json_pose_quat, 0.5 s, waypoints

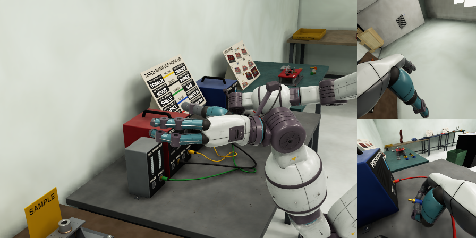R 587 -899 44, 40 -48 -78, -80 -60 -3, 2, tips 24 41 133, 27 72 135, 9 55 82. L 693 376 548, 95 -31 10, -31 -95 -2, 119, tips 21 14 152, 30 -130 154, 6 -130 154. Base. Camera 531 1241 881, 16 -92 -36, -99 -16 -4
{"right": {"position": [0.587, -0.899, 0.044], "rotation": [0.133, 0.843, -0.426, 0.302], "gripper": 0.002, "thumb": [0.024, 0.041, 0.133], "index": [0.027, 0.072, 0.135], "middle": [0.009, 0.055, 0.082]}, "left": {"position": [0.693, 0.376, 0.548], "rotation": [0.110, 0.662, -0.113, 0.733], "gripper": 0.119, "thumb": [0.021, 0.014, 0.152], "index": [0.030, -0.130, 0.154], "middle": [0.006, -0.130, 0.154]}, "base": [0.000, 0.000, 0.000]}

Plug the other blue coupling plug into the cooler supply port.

{"right": {"position": [0.587, -0.899, 0.060], "rotation": [0.130, 0.847, -0.421, 0.298], "gripper": 0.000, "thumb": [0.025, 0.045, 0.131], "index": [0.028, 0.068, 0.133], "middle": [0.009, 0.056, 0.079]}, "left": {"position": [0.693, 0.376, 0.547], "rotation": [0.108, 0.663, -0.113, 0.732], "thumb": [0.021, 0.013, 0.152]}}
